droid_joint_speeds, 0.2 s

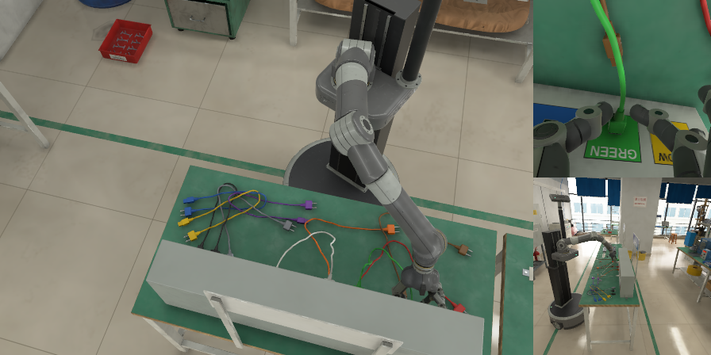R joints -27 71 46 79 -96 51 -32, 515 589 864, 31 22 -92, -55 83 1, 20, tips 0 -23 175, 30 98 175, 0 20 177, -30 99 175. Torso joints 842. Base. Camera 1091 554 2471, -35 -35 -87, -64 77 -5

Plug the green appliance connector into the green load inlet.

[0.00, 0.00, 0.00, 0.01, 0.00, 0.00, 0.00, 0.90, 0.000, 0.008, 0.006, 0.000, 0.096, -0.068, 0.000, -0.018, 0.005, 0.000, 0.093, -0.069, 0.000, 0.000, 0.000, 0.00]
